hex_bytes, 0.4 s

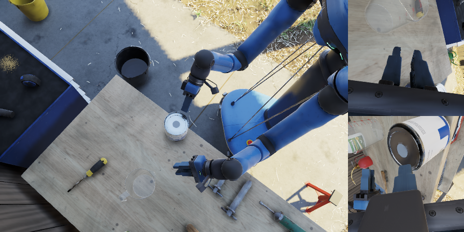R 43 1049 376, -31 71 -63, 31 71 64, 0. L 13 1063 127, -84 54 7, -31 -58 75, 20. Camera 1222, 0 95 31, 100 0 0

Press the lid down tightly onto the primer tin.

7FE8047F9800800800FFF6458D08754B94FE639CA3
